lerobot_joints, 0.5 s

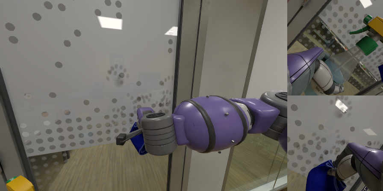R joints 134 41 -100 130 31 -90 97, 540 -88 430, 58 -4 -81, 81 -7 59, 0, tips 23 37 124, 22 54 127, 5 46 125, -12 47 122. L joints 6 81 -30 115 66 31 77, 416 235 202, 34 -93 -14, -94 -34 0, 61, tips 15 -11 124, 20 -88 127, 4 -86 125, -13 -88 121. Torso joints 454. Base. Head -12 12. Camera 168 -19 644, 96 -20 -21, -21 -98 0
{"right_j1.pos": 133.6, "right_j2.pos": 40.5, "right_j3.pos": -99.7, "right_j4.pos": 130.1, "right_j5.pos": 31.5, "right_j6.pos": -89.7, "right_j7.pos": 97.5, "right_grip.pos": 0, "right_thumb_x.pos": 22.6, "right_thumb_y.pos": 36.9, "right_thumb_z.pos": 124.4, "right_index_x.pos": 21.5, "right_index_y.pos": 53.9, "right_index_z.pos": 126.7, "right_middle_x.pos": 4.8, "right_middle_y.pos": 46.4, "right_middle_z.pos": 124.7, "right_ring_x.pos": -12.2, "right_ring_y.pos": 47.1, "right_ring_z.pos": 122.0, "left_j1.pos": 5.7, "left_j2.pos": 80.9, "left_j3.pos": -30.3, "left_j4.pos": 115.2, "left_j5.pos": 66.4, "left_j6.pos": 30.8, "left_j7.pos": 76.6, "left_grip.pos": 63, "left_thumb_x.pos": 15.4, "left_thumb_y.pos": -11.3, "left_thumb_z.pos": 123.8, "left_index_x.pos": 20.4, "left_index_y.pos": -88.5, "left_index_z.pos": 126.6, "left_middle_x.pos": 3.6, "left_middle_y.pos": -86.0, "left_middle_z.pos": 124.8, "left_ring_x.pos": -12.8, "left_ring_y.pos": -87.7, "left_ring_z.pos": 121.4, "t1.pos": 454.5, "forward.pos": 0.0, "left.pos": 0.0, "turn_left.pos": 0.0, "pan.pos": -12.0, "tilt.pos": 12.0}

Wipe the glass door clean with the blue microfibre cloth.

{"right_j1.pos": 138.6, "right_j2.pos": 44.9, "right_j3.pos": -97.4, "right_j4.pos": 126.2, "right_j5.pos": 22.4, "right_j6.pos": -80.6, "right_j7.pos": 92.1, "right_grip.pos": 0, "right_thumb_x.pos": 21.7, "right_thumb_y.pos": 81.7, "right_thumb_z.pos": 96.4, "right_index_x.pos": 17.5, "right_index_y.pos": 20.7, "right_index_z.pos": 108.8, "right_middle_x.pos": 5.0, "right_middle_y.pos": 34.6, "right_middle_z.pos": 117.3, "right_ring_x.pos": -12.2, "right_ring_y.pos": 47.0, "right_ring_z.pos": 121.9, "left_j1.pos": 5.6, "left_j2.pos": 81.0, "left_j3.pos": -30.2, "left_j4.pos": 115.3, "left_j5.pos": 66.6, "left_j6.pos": 30.8, "left_j7.pos": 76.3, "left_grip.pos": 48, "left_thumb_x.pos": 19.1, "left_thumb_y.pos": -60.3, "left_thumb_z.pos": 107.8, "left_index_x.pos": 20.5, "left_index_y.pos": -67.5, "left_index_z.pos": 126.5, "left_middle_x.pos": 4.6, "left_middle_y.pos": -65.1, "left_middle_z.pos": 120.1, "left_ring_x.pos": -12.7, "left_ring_y.pos": -79.0, "left_ring_z.pos": 120.9, "t1.pos": 454.6, "forward.pos": 0.1, "left.pos": -0.2, "turn_left.pos": 0.0, "pan.pos": -12.0, "tilt.pos": 12.1}
